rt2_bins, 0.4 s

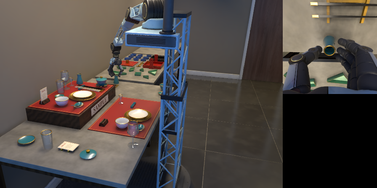R 586 -656 93, 2 0 -100, 100 -1 2, 45, tips 0 -36 176, 30 32 178, 0 32 178, -30 32 178. Base. Camera -301 1575 826, 25 -90 -37, -96 -27 2

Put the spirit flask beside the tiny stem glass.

0 128 128 124 128 128 128 231 128 135 128 128 121 128 128 121 128 128 121 128 128 128 128
